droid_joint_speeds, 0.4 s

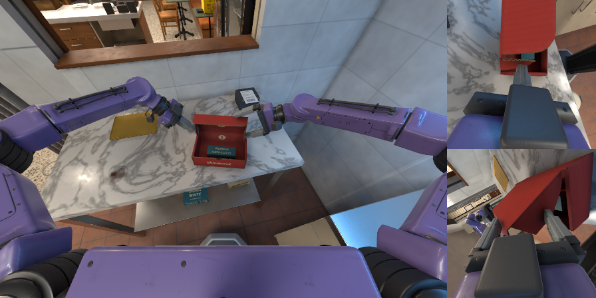R joints 117 50 51 102 1 -41 28, 537 -79 183, 13 85 -50, -26 -46 -85, 93. L joints 108 49 66 91 -21 -71 -60, 539 132 162, -5 -64 -77, -97 20 -11, 0. Torso joints 807. Base. Head 0 55. Camera 122 0 612, 57 0 -82, 0 -100 0

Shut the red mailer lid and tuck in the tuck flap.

[0.01, 0.23, -0.11, 0.43, -0.33, 0.49, -0.35, 0.01, -0.04, 0.12, -0.07, 0.19, -0.14, 0.17, -0.06, 1.00, 0.000, 0.000, 0.000, 0.000, 0.00, 0.00]
